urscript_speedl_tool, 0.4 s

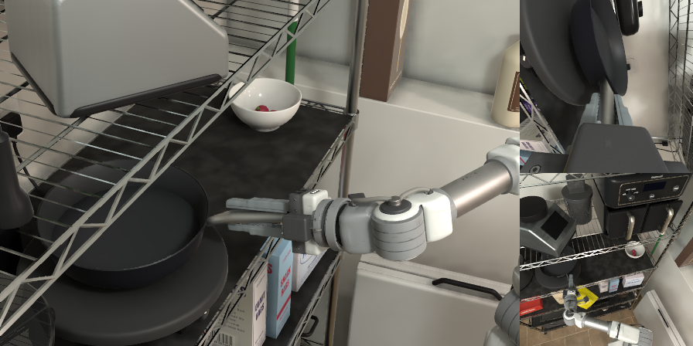R -20 649 856, -84 27 47, -8 -92 38, 21. Camera 801, 1 56 83, 100 -2 0

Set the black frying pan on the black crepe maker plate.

speedl(in_tool([0.027, -0.010, -0.007, 0.02, 0.08, -0.03]), a=5)
rq_move(253)
